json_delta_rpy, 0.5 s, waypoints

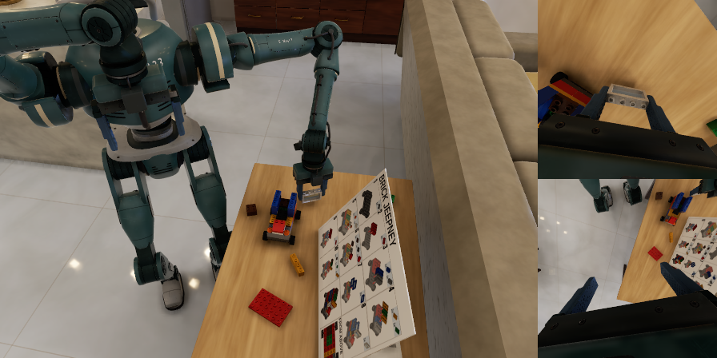R 416 15 505, 0 0 -100, 0 100 0, 110. L 271 424 51, 0 0 -100, 10 100 0, 63. Base. Camera 1013 58 929, -68 21 -70, 32 95 -3

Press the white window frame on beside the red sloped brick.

{"right": {"position": {"x": -0.1, "y": -0.4, "z": 0.0}}, "left": {"position": {"x": 25.8, "y": -45.1, "z": 148.4}, "rotation": {"roll": 0.1, "pitch": -0.1, "yaw": -12.0}, "grip": 0.48}, "base": {"forward": -0.2, "left": 0.0, "turn_left": 0.0}}
